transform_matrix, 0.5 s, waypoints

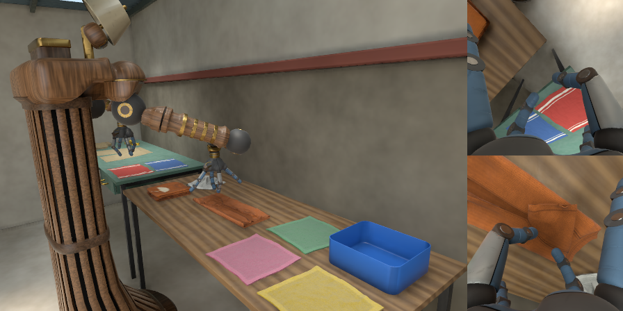R 598 -68 93, -1 -1 -100, 29 96 -2, 45, tips 0 -33 179, 143 0 160, 0 32 179, -146 0 157. L 359 621 238, 0 0 -100, -100 9 0, 44, tips 0 32 179, 144 0 159, 0 -32 179, -146 0 158. Base. Camera -379 -1419 649, 62 75 -22, 77 -64 -4
right matrix: -0.958 0.288 -0.010 0.598 0.288 0.958 -0.014 -0.068 0.005 -0.016 -1.000 0.093; gripper: 0.045; thumb: 0.000 -0.033 0.179; index: 0.143 0.000 0.160; middle: 0.000 0.032 0.179; ring: -0.146 0.000 0.157
left matrix: -0.092 -0.996 -0.001 0.359 -0.996 0.092 0.002 0.621 -0.002 0.001 -1.000 0.238; gripper: 0.044; thumb: 0.000 0.032 0.179; index: 0.144 0.000 0.159; middle: 0.000 -0.032 0.179; ring: -0.146 0.000 0.158
base: 0.000 0.000 0.000

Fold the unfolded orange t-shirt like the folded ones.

right matrix: -0.996 0.084 -0.008 0.604 0.084 0.992 -0.098 0.025 -0.001 -0.098 -0.995 0.060; index: 0.147 0.000 0.157
left matrix: -0.092 -0.996 0.000 0.359 -0.996 0.092 0.002 0.621 -0.002 0.001 -1.000 0.237; index: 0.147 0.000 0.157; ring: -0.145 0.000 0.158
